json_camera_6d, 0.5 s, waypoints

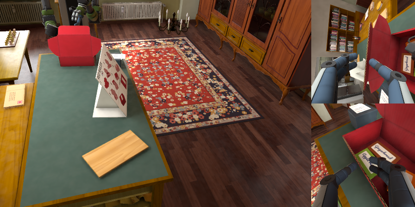R -588 -426 1917, 70 68 22, -34 58 -74, 27, tips 0 -23 145, 12 22 147, -12 22 146. L -572 -582 1758, -16 82 -55, -10 54 83, 27, tips 0 23 145, 12 -21 146, -12 -21 146. Base. Camera 942, 6 -79 -61
{"right": {"position": [-0.588, -0.426, 1.917], "rotation": [0.634, -0.439, -0.637, -0.338, 0.583, -0.739], "gripper": 0.027, "thumb": [0.000, -0.023, 0.145], "index": [0.012, 0.022, 0.147], "middle": [-0.012, 0.022, 0.146]}, "left": {"position": [-0.572, -0.582, 1.758], "rotation": [-0.981, -0.193, 0.006, -0.102, 0.543, 0.834], "gripper": 0.027, "thumb": [0.000, 0.023, 0.145], "index": [0.012, -0.021, 0.146], "middle": [-0.012, -0.021, 0.146]}, "base": [0.000, 0.000, 0.000]}

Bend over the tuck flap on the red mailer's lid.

{"right": {"position": [-0.587, -0.431, 1.924], "rotation": [0.611, -0.403, -0.681, -0.416, 0.568, -0.710], "gripper": 0.028, "thumb": [0.000, -0.023, 0.146], "index": [0.012, 0.023, 0.147], "middle": [-0.012, 0.022, 0.146]}, "left": {"position": [-0.570, -0.552, 1.751], "rotation": [-0.981, -0.193, 0.005, -0.102, 0.543, 0.834], "gripper": 0.027, "thumb": [0.000, 0.022, 0.145], "index": [0.012, -0.021, 0.146], "middle": [-0.012, -0.022, 0.147]}, "base": [0.000, 0.000, 0.000]}
